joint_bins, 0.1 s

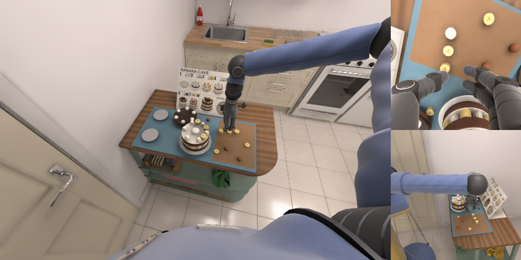R joints 99 45 -119 111 -68 -2 -22, 690 -278 949, -1 -1 -100, -100 8 1, 26, tips 0 -25 177, 15 23 178, -15 24 178. Torso joints 826. Base. Head -8 51. Camera 132 -18 1636, 62 -8 -78, -14 -99 0

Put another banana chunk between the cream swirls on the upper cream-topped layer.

124 130 128 123 130 127 133 44 128 128 128 128 128 128 128 128 128 128 128 128 128 128 128
